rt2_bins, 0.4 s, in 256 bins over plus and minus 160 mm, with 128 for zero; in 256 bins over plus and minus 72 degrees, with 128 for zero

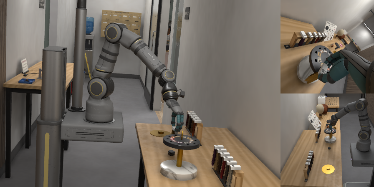R 380 -264 170, 0 -4 -100, 26 -97 4, 31, tips 13 15 104, 18 59 105, 3 59 105. Base. Camera 89 -1733 594, 9 98 -19, 99 -7 8

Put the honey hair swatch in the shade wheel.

0 127 127 123 127 127 127 202 128 128 128 128 128 128 128 128 128 128 128 128
